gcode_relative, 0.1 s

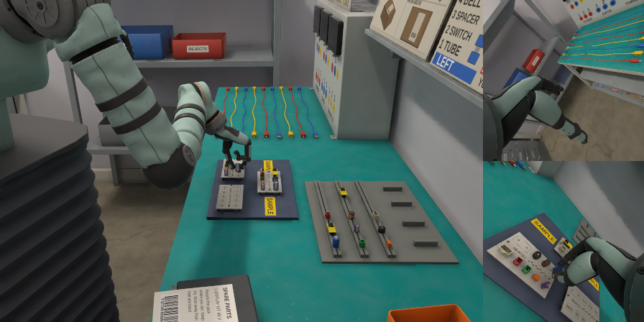R 406 -352 46, 0 0 -100, 35 -94 0, 4, tips 13 27 104, 13 50 105, 5 37 61. L 554 83 255, 0 0 -100, -100 0 0, 81, tips 13 10 103, 18 -89 104, 3 -89 105. Base. Camera -493 -743 511, 84 35 -42, 38 -92 -2

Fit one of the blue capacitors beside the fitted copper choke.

T1 G91 G1 X0.1 Y-1.1 Z-0.7 A0.0 B0.0 C0.0 S1.6
